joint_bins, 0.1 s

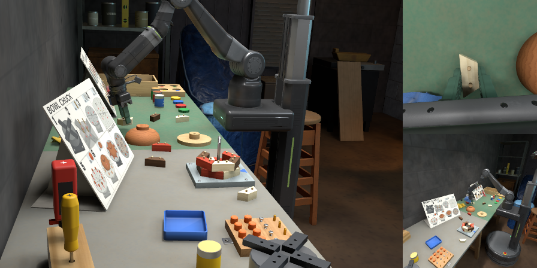R joints -15 58 74 -1 62 -4, 576 70 45, -24 -9 -97, -35 94 0, 25. Torso joints 475. Base. Camera 659 1884 527, -21 -94 -28, -98 20 5

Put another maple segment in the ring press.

122 120 131 131 133 135 3 128 128 128 128
